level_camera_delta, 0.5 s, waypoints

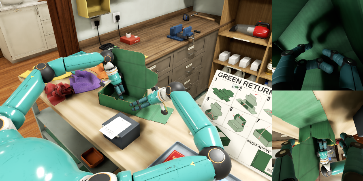R 29 609 830, -48 64 60, -78 0 -62, 124, tips 0 -73 146, 12 68 147, -12 69 147. L -91 678 968, 28 96 -10, -38 21 90, 4, tips 0 21 138, 12 -22 145, -12 22 97. Base. Camera 1555, -1 55 83, 100 2 0

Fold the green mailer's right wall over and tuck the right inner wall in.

R550500500456537527465t500514500i500478500m500477500 L500512499501500502499t500499498i500499503m500500500 B500500500
